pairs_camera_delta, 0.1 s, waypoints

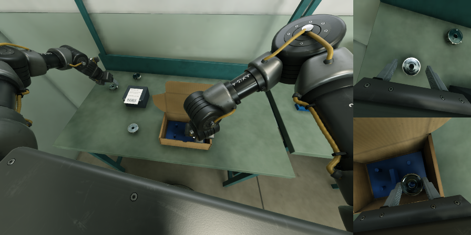R 95 78 599, 5 25 97, 99 10 -8, 54. L -426 -223 832, 6 12 99, 99 10 -7, 75. Base. Camera 607, 0 -57 -82

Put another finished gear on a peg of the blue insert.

R: position x=-3 y=+11 z=+12 rotation rx=-0.5 ry=-0.5 rz=+0.3 grip=-10 | L: position x=+1 y=+13 z=+19 rotation rx=+0.1 ry=+0.0 rz=+0.0 | base forward=+0 left=+0 turn_left=+0.0
